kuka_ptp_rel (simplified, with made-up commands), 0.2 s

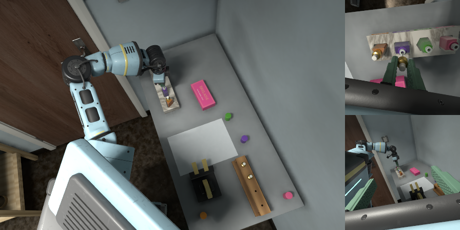R joints 74 31 -22 121 -64 65 -22, 379 -51 442, -15 99 -7, 99 15 -2, 110. L joints 82 127 -86 103 -76 67 159, 137 691 144, -1 0 -100, -10 99 0, 20. Torso joints 441. Base. Camera 365 127 1171, -14 36 -92, 99 11 -11

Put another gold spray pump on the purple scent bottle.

L: PTP_REL {A1 -0.03, A2 -0.30, A3 -0.74, A4 -0.05, A5 -0.19, A6 -0.78, A7 0.07}
L: GRIP(9.9)
